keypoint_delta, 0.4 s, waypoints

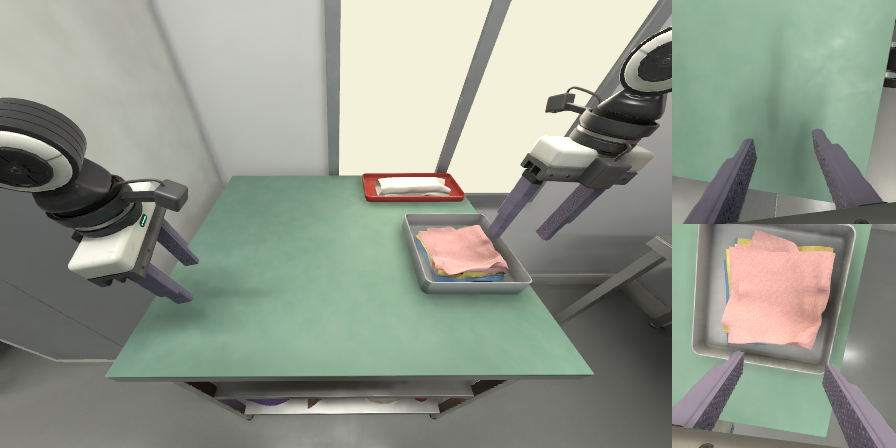R 345 293 297, -6 100 0, 100 6 0, 85. L -265 338 225, 0 99 15, 23 15 -96, 61. Base. Head 0 43. Camera 456, 0 68 73, 100 0 0

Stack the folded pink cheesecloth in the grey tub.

R459494449496505501527496500 L500500500500500500500499500 B500500500
